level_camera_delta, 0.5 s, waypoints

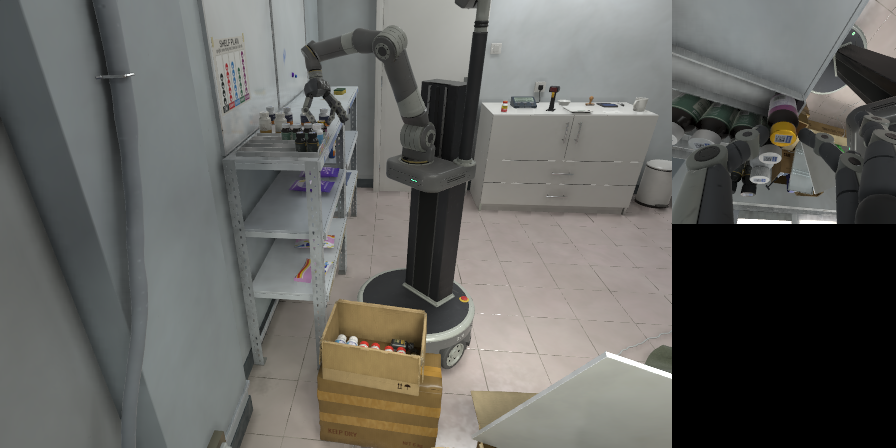R -73 402 1764, 10 94 -32, 97 -3 22, 39, tips 0 -32 176, 30 100 174, 0 30 178, -30 100 173. Base. Camera 1577, -1 46 89, 100 3 0

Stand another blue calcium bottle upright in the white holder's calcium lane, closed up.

R493444453499486503501t500500500i500524484m500500500r500523485 B500500500
